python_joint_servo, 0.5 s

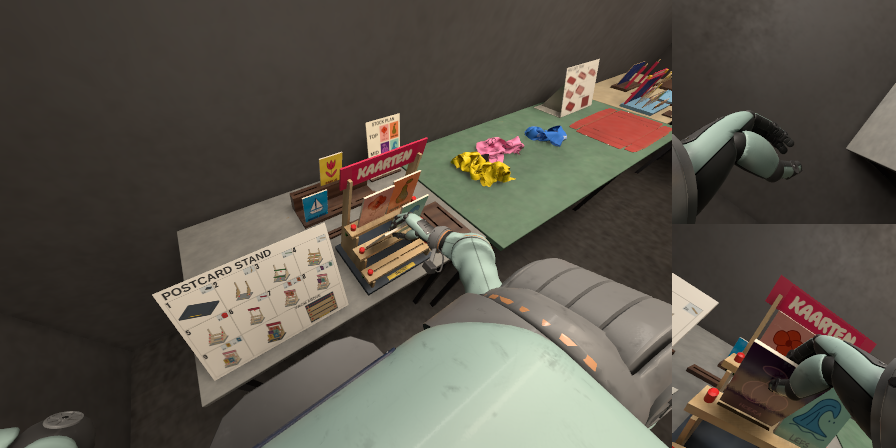R joints -27 10 29 130 76 -57 -7, 315 -375 243, 53 22 -82, 85 -11 52, 3, tips 13 30 105, 20 45 106, 6 47 105. L joints 36 14 60 125 111 -155 32, 403 423 441, 49 -14 -86, -83 23 -51, 20, tips 12 -23 105, 20 -56 106, 5 -56 106. Torso joints 411. Base. Head -30 50. Camera 61 -38 739, 55 -32 -77, -50 -87 0
right.servo_j([-0.475, 0.174, 0.500, 2.274, 1.333, -0.997, -0.126])
right.gripper.move(0.003)
right.move_thumb(0.013, 0.030, 0.105)
right.move_index(0.020, 0.045, 0.106)
right.move_middle(0.006, 0.047, 0.105)
left.servo_j([0.622, 0.245, 1.054, 2.173, 1.937, -2.707, 0.560])
left.gripper.move(0.020)
left.move_thumb(0.012, -0.023, 0.105)
left.move_index(0.020, -0.056, 0.106)
left.move_middle(0.005, -0.056, 0.106)
torso.move(0.411)
base.move(0.000, 0.000, 0.000)
head.move(-0.522, 0.871)

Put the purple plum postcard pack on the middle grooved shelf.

right.servo_j([-0.506, 0.202, 0.452, 2.238, 1.336, -0.887, -0.200])
right.gripper.move(0.000)
right.move_thumb(0.013, 0.034, 0.104)
right.move_index(0.020, 0.043, 0.105)
right.move_middle(0.006, 0.046, 0.104)
left.servo_j([0.622, 0.243, 1.054, 2.173, 1.936, -2.707, 0.558])
